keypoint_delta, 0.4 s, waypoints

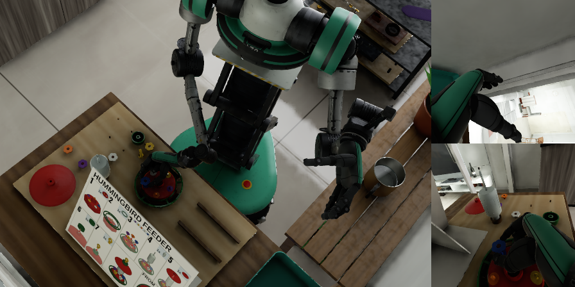R -70 1543 619, -50 67 -55, -74 -1 67, 15, tips 15 26 124, 15 66 126, 6 45 63, -10 43 56, -22 42 51. L 313 955 378, -87 -10 -48, -43 -31 85, 96, tips 15 12 123, 21 -106 124, 4 -106 125, -13 -107 122, -28 -104 102. Base. Camera 1628, 9 89 44, 100 -10 0

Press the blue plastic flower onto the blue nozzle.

R502510501489500508511500488t501509498i501492498m500500500r499500500l501499501 L499500500500499500501499500 B500500500
